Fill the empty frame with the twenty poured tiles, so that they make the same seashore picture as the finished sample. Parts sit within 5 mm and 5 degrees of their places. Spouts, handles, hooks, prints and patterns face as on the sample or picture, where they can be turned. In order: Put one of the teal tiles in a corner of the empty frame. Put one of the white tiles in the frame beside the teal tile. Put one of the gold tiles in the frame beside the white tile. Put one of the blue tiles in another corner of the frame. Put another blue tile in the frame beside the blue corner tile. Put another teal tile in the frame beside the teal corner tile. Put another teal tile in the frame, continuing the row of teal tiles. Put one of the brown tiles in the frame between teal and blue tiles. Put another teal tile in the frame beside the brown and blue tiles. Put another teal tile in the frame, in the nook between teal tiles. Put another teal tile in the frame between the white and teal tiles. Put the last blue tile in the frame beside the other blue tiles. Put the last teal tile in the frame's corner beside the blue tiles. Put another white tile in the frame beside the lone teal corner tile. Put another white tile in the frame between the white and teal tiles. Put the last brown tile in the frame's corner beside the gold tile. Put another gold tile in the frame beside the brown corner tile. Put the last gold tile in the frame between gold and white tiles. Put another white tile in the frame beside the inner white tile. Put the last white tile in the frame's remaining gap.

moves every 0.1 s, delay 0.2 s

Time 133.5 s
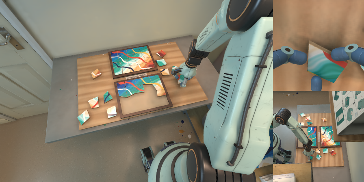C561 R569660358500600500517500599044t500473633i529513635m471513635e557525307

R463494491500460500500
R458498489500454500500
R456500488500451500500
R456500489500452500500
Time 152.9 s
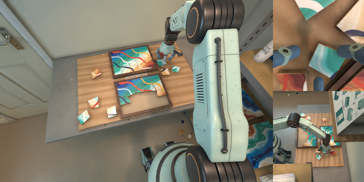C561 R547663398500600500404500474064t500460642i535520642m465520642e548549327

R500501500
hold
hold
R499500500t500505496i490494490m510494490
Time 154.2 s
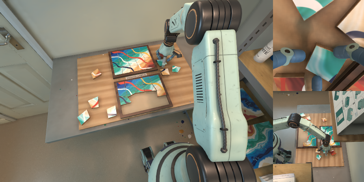C561 R546665398500600500404500474050t500470637i532515640m468515640e547550328

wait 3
R500496500
R499491499500501500500
R496481493500504500500
R490475484500508500500
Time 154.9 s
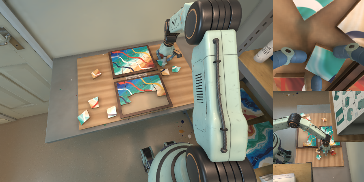C561 R546665398500600500404500474049t500471637i532514640m468514639e547550327

R481477470500516500500
R473486458500523500500
R467494451499527500500
R465499447499529501500
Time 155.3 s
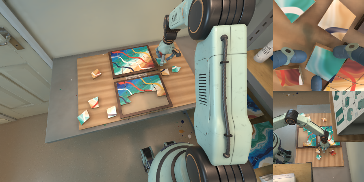C561 R540655389500600501400500492049t500471637i532514640m468514639e544536318

R463501444499531501500
R463500443499532500500
R463500444499532500500
R463501444499532501500
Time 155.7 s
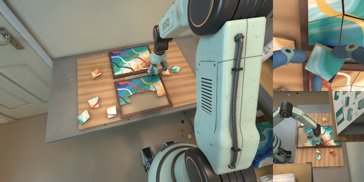C561 R525654366500600501406500535049t500471637i532514640m468514639e537526306

R464501444499531501500
R463500444499531500500
R463501444499532500500
R464502446499531501500
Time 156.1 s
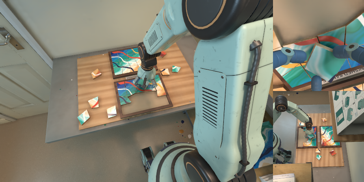C561 R511654345500600500428500570049t500471637i532514640m468514639e532520297

R465503448499530501500
R469505454500526501500
R478509467500519501500
R486510480499512501500
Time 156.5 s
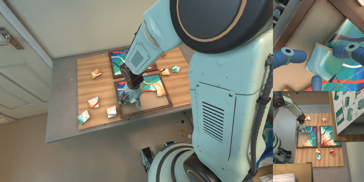C561 R496655321500600500467500594049t500471637i532514640m468514639e526516288

R493507491
R497503498
R499501500500500500500
R500500500
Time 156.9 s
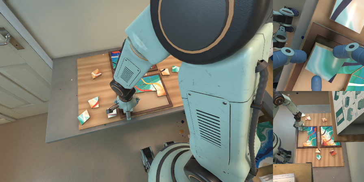C561 R489658310500600500487500599049t500471637i532514640m468514639e521517286

hold
hold
hold
hold
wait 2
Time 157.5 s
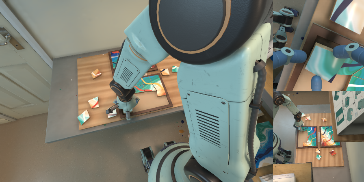C561 R489658310500600500487500599049t500471637i532514640m468514639e520517286

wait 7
R499501500501500500500
R499502500
R500504500501500501500
R500505501
R499505500
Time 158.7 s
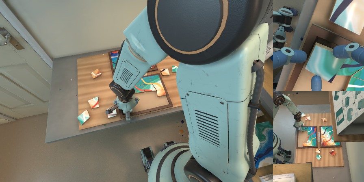C561 R489659310500600501487499599049t500471637i532514640m468514639e520517286

R497505499
R496505499
R496505499
R498503500
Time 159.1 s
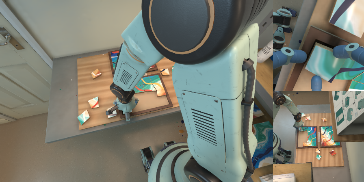C561 R488661310499600501487498599049t500471637i532514640m468514639e519519287

R499502500
hold
hold
hold
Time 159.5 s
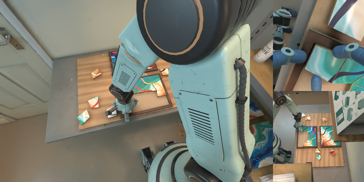C561 R487663310499600502487498599049t500471637i531514639m468514639e517520288

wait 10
R500500499t500500499i491499497m509498497
R500500498t500495502i496501499m505501499
Rt500492504i501504502m500504502
Rt500490505i503505502m497505502
R500498500i504505502m497506502
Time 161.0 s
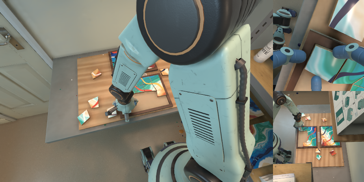C561 R487662310499600502487498599051t500469637i531515639m468515640e517520288

R500496500i503503501
R500494500
R500493500m500500501
R500495500m500499500
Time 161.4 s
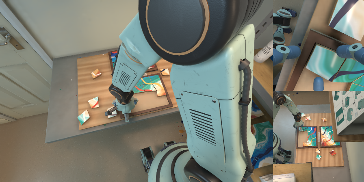C561 R487661310499600501486498599063t500461641i534520642m465521642e518519287

hold
hold
R495493500500507500500t500497502i502501502m499501502
R489486499500516500500t500497503
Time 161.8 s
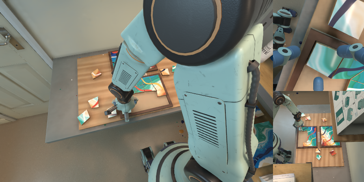C561 R487660310499600502486498599063t500461641i535520642m465520642e519518286

R481487498499528500500i501501502m499501502
R475492497499540500500
R470497497499546500500
R468500497499548500500
